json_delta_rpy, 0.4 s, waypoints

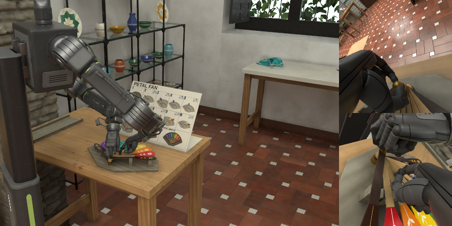R 343 -135 883, -4 5 -100, -55 83 6, 0, tips 27 66 79, 24 92 102, 4 34 54, -8 31 49, -19 32 45. L 247 -110 890, -1 -1 -100, 57 82 -1, 4, tips 18 -26 91, 15 -49 92, 6 -38 53, -8 -36 47, -18 -35 42. Base. Camera -358 -1390 1639, 55 76 -36, 81 -58 2

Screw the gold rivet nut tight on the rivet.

{"right": {"position": {"x": 0.0, "y": -0.3, "z": -1.7}, "rotation": {"roll": -0.4, "pitch": -0.3, "yaw": 0.0}, "thumb": {"thumb_x": 0.7, "thumb_y": -0.6, "thumb_z": 0.2}, "index": {"index_x": -0.1, "index_y": -3.4, "index_z": 1.3}, "middle": {"middle_x": 0.0, "middle_y": -0.1, "middle_z": 0.4}, "ring": {"ring_x": 0.0, "ring_y": -0.5, "ring_z": 0.5}, "little": {"little_x": 0.2, "little_y": 0.1, "little_z": -0.1}}, "left": {"position": {"x": -0.7, "y": 0.3, "z": -1.5}, "rotation": {"roll": -0.4, "pitch": 0.3, "yaw": -5.7}, "grip": 0.00, "thumb": {"thumb_x": -2.0, "thumb_y": -19.9, "thumb_z": -12.0}, "index": {"index_x": 5.0, "index_y": 20.0, "index_z": -16.0}, "middle": {"middle_x": 0.0, "middle_y": 0.0, "middle_z": -0.1}, "ring": {"ring_x": -0.1, "ring_y": -0.1, "ring_z": -0.2}, "little": {"little_x": 0.2, "little_y": 0.0, "little_z": -0.1}}}
